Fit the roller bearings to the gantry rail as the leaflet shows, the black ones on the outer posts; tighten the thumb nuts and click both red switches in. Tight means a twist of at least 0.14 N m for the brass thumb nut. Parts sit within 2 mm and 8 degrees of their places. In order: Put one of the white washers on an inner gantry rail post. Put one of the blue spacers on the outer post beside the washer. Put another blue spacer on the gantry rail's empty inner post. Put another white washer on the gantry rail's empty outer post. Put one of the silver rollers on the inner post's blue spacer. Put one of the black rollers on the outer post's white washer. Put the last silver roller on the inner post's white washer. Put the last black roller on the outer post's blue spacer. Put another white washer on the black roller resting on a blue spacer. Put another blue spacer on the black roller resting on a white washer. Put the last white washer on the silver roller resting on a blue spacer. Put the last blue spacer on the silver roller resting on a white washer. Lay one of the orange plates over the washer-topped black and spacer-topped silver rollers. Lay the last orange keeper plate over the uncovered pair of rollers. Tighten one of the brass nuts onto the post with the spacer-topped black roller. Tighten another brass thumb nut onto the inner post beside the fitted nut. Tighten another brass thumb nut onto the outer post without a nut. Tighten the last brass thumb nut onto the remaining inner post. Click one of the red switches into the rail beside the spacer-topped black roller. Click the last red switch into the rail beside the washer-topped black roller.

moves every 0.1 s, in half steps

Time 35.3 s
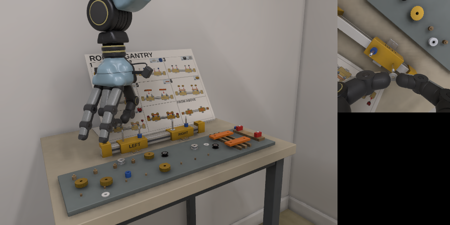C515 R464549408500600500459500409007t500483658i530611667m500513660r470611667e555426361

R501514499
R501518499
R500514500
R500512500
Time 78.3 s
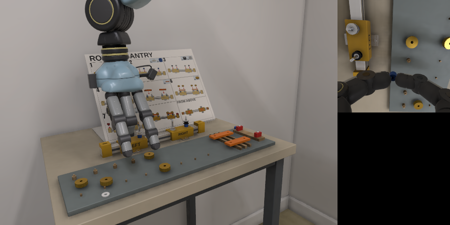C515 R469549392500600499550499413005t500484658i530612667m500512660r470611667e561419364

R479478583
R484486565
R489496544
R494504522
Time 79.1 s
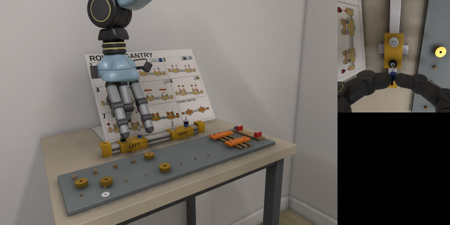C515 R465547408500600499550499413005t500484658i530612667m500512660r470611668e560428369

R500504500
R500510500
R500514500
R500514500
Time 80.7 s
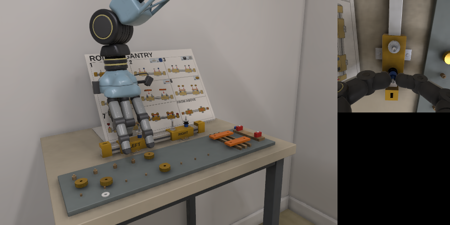C515 R465556408500600499550499413005t500484658i530610668m500513660r470611668e559433370

Rm500499500
Rt500499500m500501500
hold
Rt500498500m500502500
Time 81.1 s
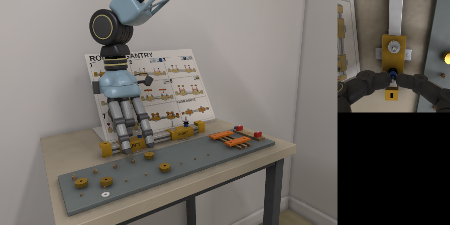C515 R465556408500600499550499413007t500483658i530610668m500513660r470611668e558433370

Rt500496500i500506496m500505500r500506496
Ri500510493r500510493
Ri500511492r500510492
Rt500499500i500508493r500507494
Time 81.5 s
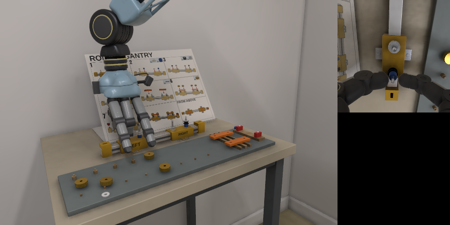C515 R465556408500600499550499413014t500480658i530620661m500518660r470620661e559433370

Ri500505496r500505496
R500496500i500503497r500503497
R501472499500496500500
R502452490500490500500r500502498
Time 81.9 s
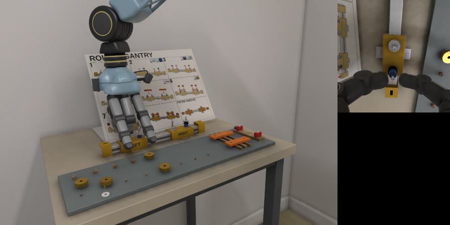C515 R465553408500600500551500414015t500479658i530620661m500518660r470621661e559432370

R501460455501476501500r500503497
R503488415500462500500i500503497r500503497
R503508393501454499500i500503497r500505496
R503514393500452500500i500506495r500505496
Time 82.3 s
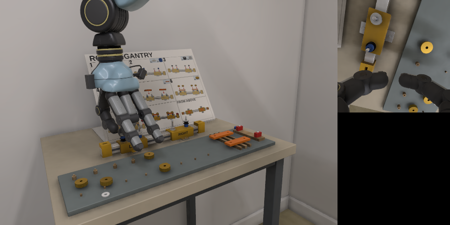C515 R465551390500600501573501432015t500479658i530618663m500518660r470622660e560422366

R503516393499452499500i500507494
R505518394499454499500i500507493r500502498
R505518391499454499500i500503497
R505516394499454501500i500502498
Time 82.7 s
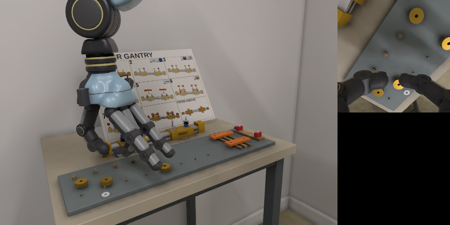C515 R466555368500600501592500461015t500479658i530622660m500518660r470625657e558418360

R505518400499456501500i500504496
R504522411499460499500
R502526441499472499500
R501526469499486499500
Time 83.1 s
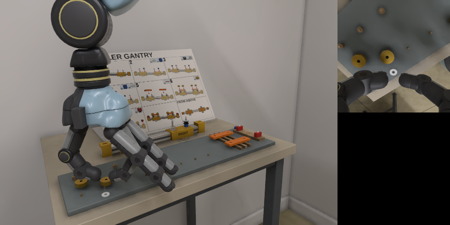C515 R467559352500600500599500484015t500479658i530622660m500518660r470625657e556417356

R502516490
hold
hold
hold
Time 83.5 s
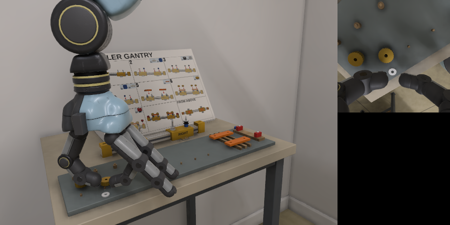C515 R467561351500600500599500486015t500479658i530622660m500518660r470625657e555419356

R500512500
R499522499
R499524499
R500520500
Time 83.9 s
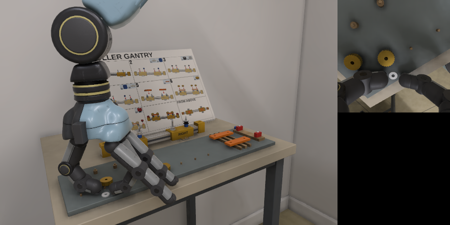C515 R467565351501600500599499486015t500479658i530622660m500518660r470625657e554421356

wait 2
R500502500
hold
Rt500502500i500503497m500498500
Rt500505500m500495500
hold
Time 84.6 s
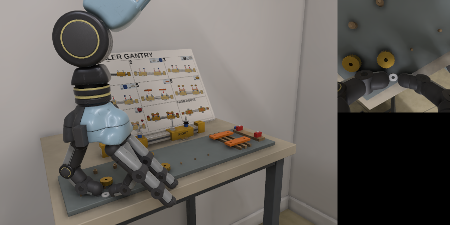C515 R467566351500600500599500486010t500482658i530621660m500515660r470625657e553422356

Rt500504500m500495500
Rt500504500m500495500
Rt500499500i500503497m500498499r500499501
R501498501t500500499i500501499m500497498r500495504
R501478510t500502499i500499501m500496498r500493506
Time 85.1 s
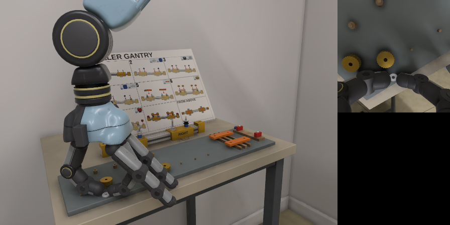C515 R467565351500600500599500486007t500483658i530620661m500514660r470623658e553422356

R502454523500504500500i500498501r500493506
R507450557500512500500i500499501r500493506
R513464590500516500500i500499501r500495504
R514476611500518500500i500496503r500499501
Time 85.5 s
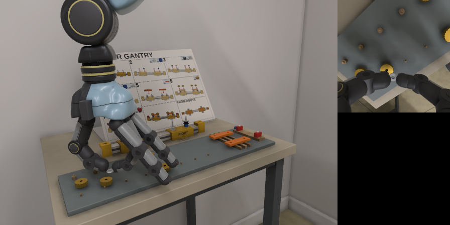C515 R468557359500600500598500480007t500483658i530618662m500514660r470616665e559417360

R516478614500518500500i500498501r500502499
R516480611500518500500
R515480612500518500500i500498501
R515480612500518500500t500502498i500495503
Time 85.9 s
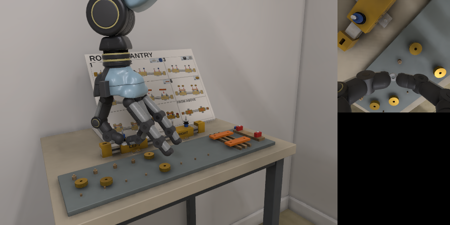C515 R472552386500600500594500466007t500483658i530615664m500514660r470615665e565419369

R515480612500518500500
R515482607501518501500
R514486597501516501500
R510492572500510500500
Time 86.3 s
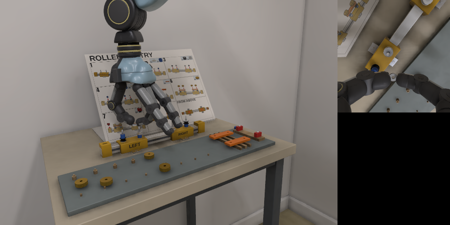C515 R475548408500600500589500454007t500483658i530611667m500514660r470615665e569423376

R506502547501506499500
R501506521
hold
hold
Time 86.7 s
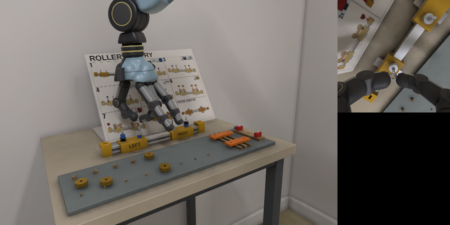C515 R476549414500600500588500452007t500483658i530611667m500514660r470615665e570426377

R500498500
hold
R500502500
R501508499
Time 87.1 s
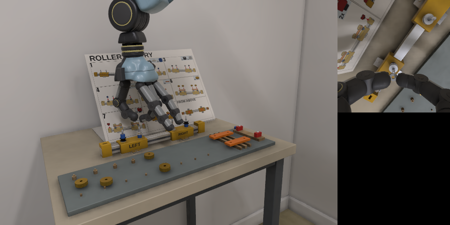C515 R476549415500600500588500452007t500483658i530611667m500514660r470615665e570426377

R500514500
R500514500
R500514500
R501512499
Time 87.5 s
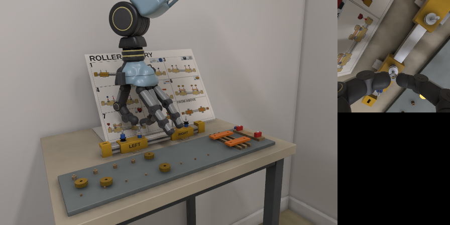C515 R476552415500600500588500452007t500483658i530611667m500514660r470615665e569428378

R500514500
R500516500
R500518500
R500514500
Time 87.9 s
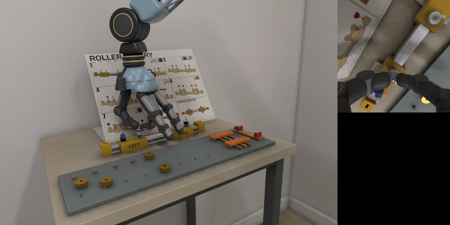C515 R476556415500600500588500452007t500483658i530611667m500514661r470615665e568430378

R500508500
hold
hold
hold
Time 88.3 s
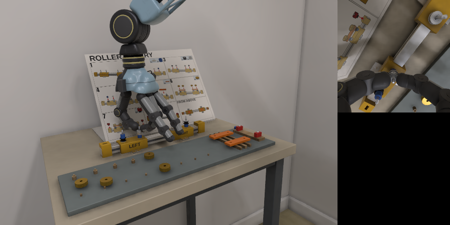C515 R476556415500600500588500452007t500483658i530611667m500514660r470615665e568430378

Rt500501500m500498499r500501499
Rt500501500m500499500r500501500
Rt500499500m500501500
Rr500501499
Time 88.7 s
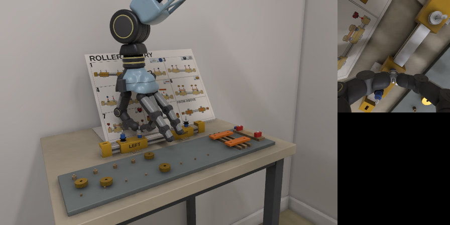C515 R476556415500600500588500452008t500483658i530611667m500514660r470615665e568430378

Rt500498500m500502500r500500501
Rt500498500m500503500r500498502
Rt500497500m500504500r500499501
Rt500498500
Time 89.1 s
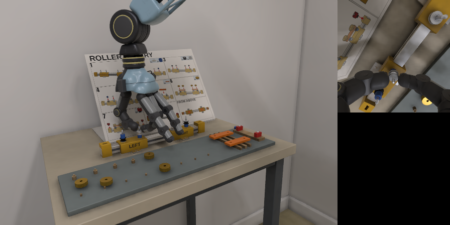C515 R476556415500600500588500452012t500481658i530611667m500517660r470614666e568430378

Ri500504497m500502500r500505496
Ri500509494r500507494
R503484500500504500500i500510493r500506495
R504460502500508500500i500508494r500508493
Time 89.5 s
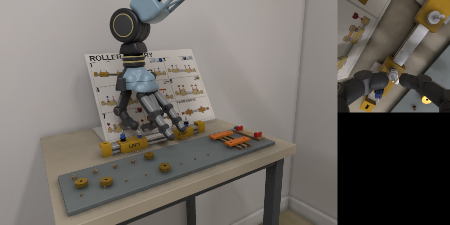C515 R476555415500600500587500451015t500480658i530619662m500518660r470617664e568429378

R524452508500524500500i500505496r500508493
R559470516500546500500i500503497r500505496
R590492525500562500500i500502498r500505496
R600502527499568501500r500503497
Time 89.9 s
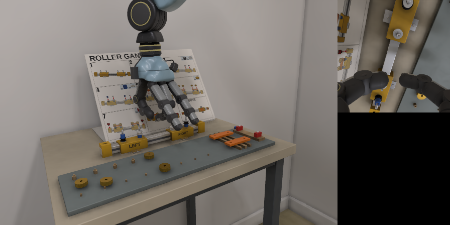C515 R489549418500600501564501423015t500480658i530624657m500518660r470624658e575418378

R600506527500568500500
R598510526499568499500r500502498
R598510526499568499500
R600510527499566499500
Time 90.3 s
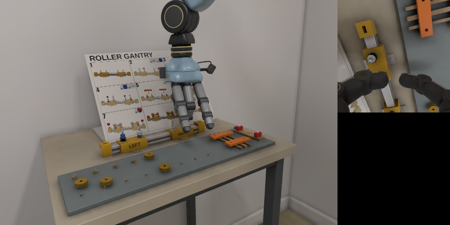C515 R510551424499600500519500402015t500480658i530624657m500518660r470622659e584408378

R600508527499566499500
R598510526499566499500
R598508526500568500500
R600510527501568499500r500503497
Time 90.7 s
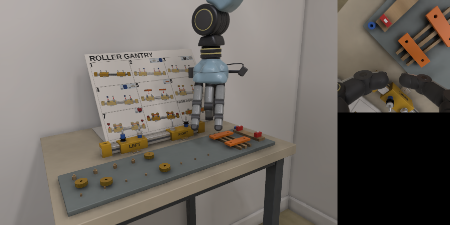C515 R531554429499600500469500405015t500480658i530624657m500518660r470623659e590402378

R597510527500564497500
R588514524499560499500
R570518519499548499500
R544522511500530500500
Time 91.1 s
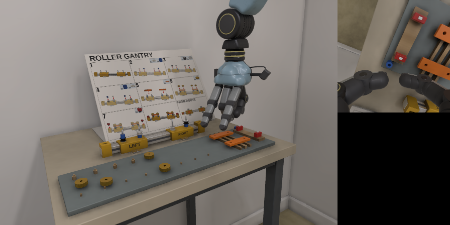C515 R548557434500600500435500424015t500480658i530624657m500518660r470622659e595399379

R518520505501514499500
R506510500
hold
hold
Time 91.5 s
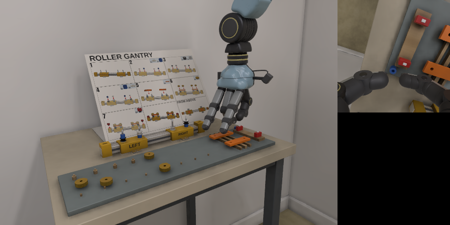C515 R549559434500600500432500427015t500480658i530624657m500518660r470622659e595400379

hold
R500512500
R501522499
R501526499
R501520499
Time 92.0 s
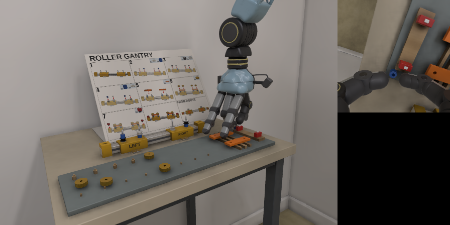C515 R550563434500600500432500427015t500480658i530624657m500518660r470622659e594402380

hold
R500502500
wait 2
Rt500502500m500498500r500503498
Rt500505500m500495500
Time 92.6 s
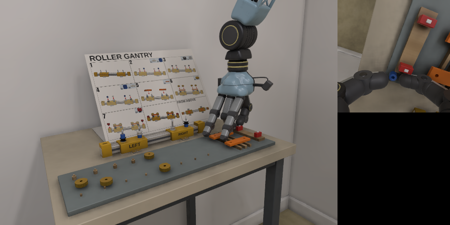C515 R550564434500600500432500427014t500480658i530624657m500518660r470623659e593403381

hold
Rt500504500m500495500
Rt500504500m500495500
Rt500501500m500499500
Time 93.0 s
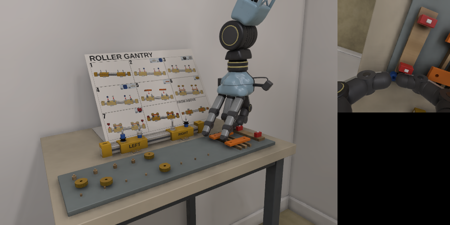C515 R550564434500600500432500427005t500484658i530624657m500513660r470624657e593403381

Rt500500499i500498502m500497499r500498502
Ri500493506m500497498r500494505
R499496499t500502498m500496498r500493506
R493476498i500493506r500492506e499486487
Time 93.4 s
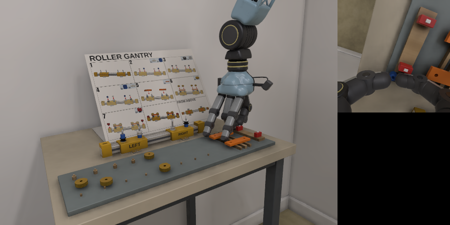C515 R549563434500600500432500427005t500484658i530619662m500512660r470619662e593403381

R479454498499498501500i500493505r500492506e498476480
R444450493499492501500t500502499i500496503e484482477
R411460487500488500500r500496503e467500479
R392472484500488497500i500497502
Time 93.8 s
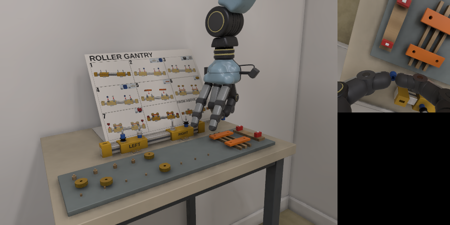C515 R536554432500600500436500423005t500484658i530614666m500512660r470612667e590400376

R389474484500488500500
R390474485500486500500
R391476487500486500500
R393478485500488500500
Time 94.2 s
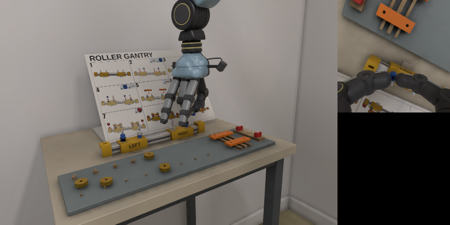C515 R516549430500600500443500418005t500484658i530611667m500512660r470611668e580404373

R404482486500490500500
R430490492501492501500
R456500494
R480502497501498501500
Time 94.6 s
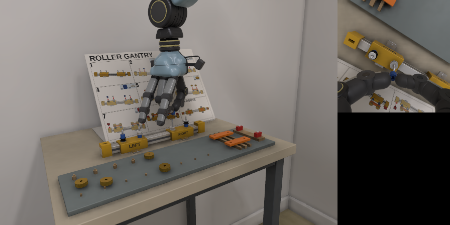C515 R499547428500600500448500415005t500484658i530611667m500512660r470611668e573410371

hold
hold
hold
R501508501
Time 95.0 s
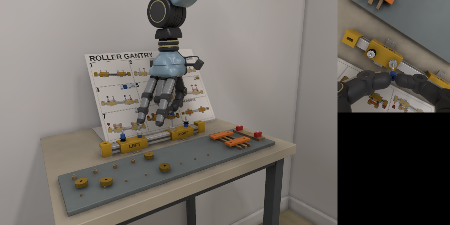C515 R499547427500600500448500414005t500484658i530611667m500512660r470611668e573410370

R503514500
R501516499
R500514500
R500512500
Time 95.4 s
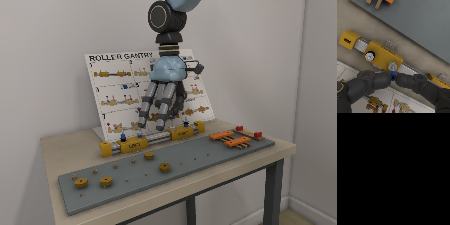C515 R499550427500600500448500414005t500484658i530611667m500512660r470611668e572412371

R500512500
R500514500
R500516500
R500520500
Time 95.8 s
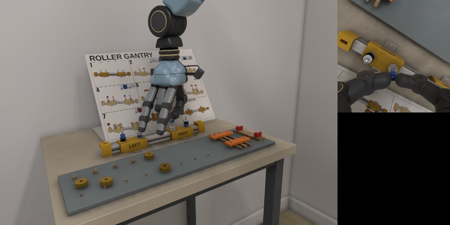C515 R499553427500600500448500414005t500484658i530611667m500512660r470611668e571414372

R500520500
R501516499
R500510500
hold
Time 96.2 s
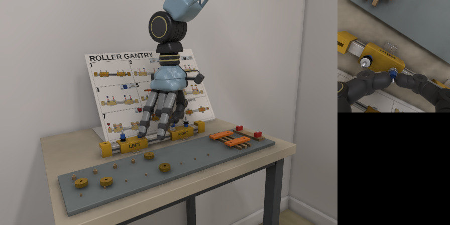C515 R499557427500600500448500414005t500484658i530611667m500512660r470611668e570416372

hold
hold
Rt500501499m500498499
Rt500500499m500499500
Rt500499500m500501500
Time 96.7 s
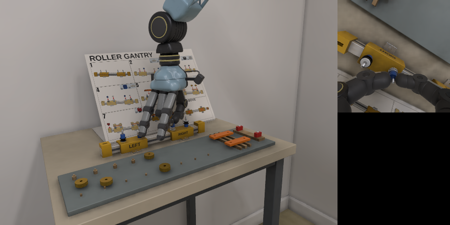C515 R499557427500600500448500414005t500484658i530611667m500512660r470611668e570416372

hold
Rt500498500m500502500
Rt500495500i500506495m500506500r500507495
Rt500494500i500510493m500508500r500510493
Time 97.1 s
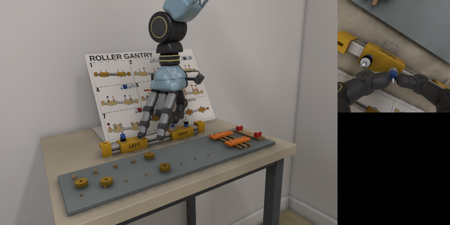C515 R499557427500600500448500414010t500481658i530612667m500515660r470613667e570416372

Ri500510492m500506500r500510492
Ri500507494r500506494
Ri500503497r500503497
Ri500503497r500503497
Rr500503497
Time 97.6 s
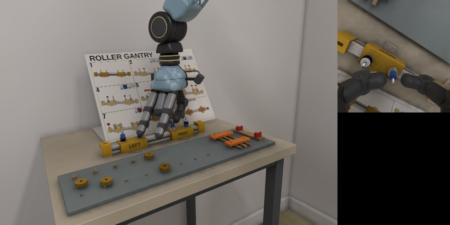C515 R499557427500600500448500414020t500477658i530619662m500521660r470619662e570416372

R501486499500498500500
R501462499500494500500i500503497r500503497
R520454495500478500500i500503497r500503497
R551472485499454499500
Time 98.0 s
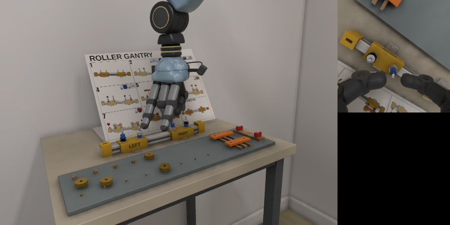C515 R502550427500600501459500409021t500477658i530616664m500521660r470616665e573411372

R574494480497438500500r500505496
R583508477499434501500r500506495
R581514476499434501500i500506495
R580514474499434499500r500505496
